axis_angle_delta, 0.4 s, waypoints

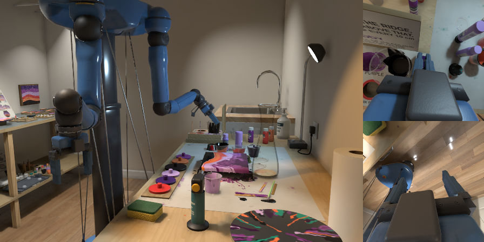R 363 -499 132, 0 0 -100, 1 -100 0, 94. L 213 607 135, 58 27 -77, 42 -91 0, 9. Base. Camera 1138 -967 426, -60 78 -15, 79 61 -1

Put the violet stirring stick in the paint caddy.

right position: 0.0 0.0 0.0
left position: 0.0 -0.1 -0.8; rotation: 0.74 0.67 -0.06 0.5; gripper: 2.4
base: 0.0 0.0 0.0
